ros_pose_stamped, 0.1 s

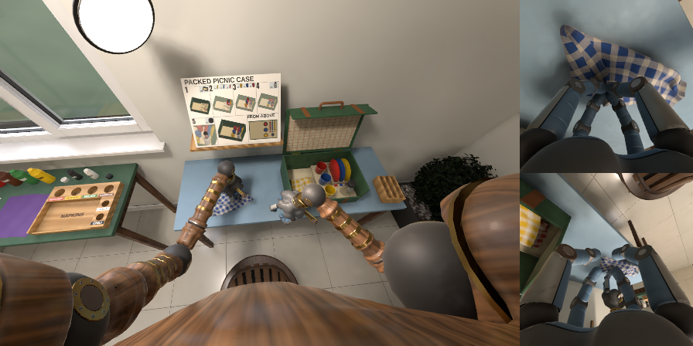R 396 -153 189, 21 27 -94, -1 96 27, 36, tips 0 -28 179, 28 0 179, 0 28 179, -27 0 179. L 580 90 41, 0 0 -100, -99 11 0, 3, tips 0 12 175, 11 -1 175, 2 -11 174, -9 2 173. Base. Camera 103 -11 1006, 53 -7 -84, -13 -99 0
right_pose: {position: {x: 0.3962, y: -0.1527, z: 0.1889}, orientation: {x: 0.007, y: 0.985, z: 0.139, w: 0.105}}
right_gripper: {position: 0.0361}
right_thumb: {thumb_x: 0.0000, thumb_y: -0.0277, thumb_z: 0.1788}
right_index: {index_x: 0.0277, index_y: 0.0000, index_z: 0.1792}
right_middle: {middle_x: 0.0000, middle_y: 0.0280, middle_z: 0.1792}
right_ring: {ring_x: -0.0274, ring_y: 0.0003, ring_z: 0.1790}
left_pose: {position: {x: 0.5801, y: 0.0900, z: 0.0411}, orientation: {x: -0.668, y: 0.745, z: 0.001, w: 0.002}}
left_gripper: {position: 0.0027}
left_thumb: {thumb_x: 0.0000, thumb_y: 0.0117, thumb_z: 0.1747}
left_index: {index_x: 0.0113, index_y: -0.0011, index_z: 0.1749}
left_middle: {middle_x: 0.0020, middle_y: -0.0107, middle_z: 0.1739}
left_ring: {ring_x: -0.0090, ring_y: 0.0018, ring_z: 0.1733}
base: {forward: 0.0000, left: 0.0000, turn_left: 0.000}

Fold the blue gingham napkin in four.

right_pose: {position: {x: 0.3964, y: -0.1527, z: 0.1887}, orientation: {x: 0.007, y: 0.985, z: 0.139, w: 0.104}}
right_thumb: {thumb_x: 0.0000, thumb_y: -0.0278, thumb_z: 0.1788}
right_index: {index_x: 0.0279, index_y: 0.0001, index_z: 0.1792}
right_middle: {middle_x: 0.0000, middle_y: 0.0281, middle_z: 0.1792}
right_ring: {ring_x: -0.0276, ring_y: 0.0003, ring_z: 0.1790}
left_pose: {position: {x: 0.5802, y: 0.0902, z: 0.0534}, orientation: {x: -0.668, y: 0.745, z: -0.001, w: -0.001}}
left_gripper: {position: 0.0000}
left_thumb: {thumb_x: 0.0000, thumb_y: -0.0104, thumb_z: 0.1585}
left_index: {index_x: -0.0226, index_y: 0.0000, index_z: 0.1469}
left_middle: {middle_x: 0.0000, middle_y: 0.0211, middle_z: 0.1481}
left_ring: {ring_x: 0.0221, ring_y: -0.0002, ring_z: 0.1482}
base: {forward: -0.0001, left: 0.0001, turn_left: 0.000}
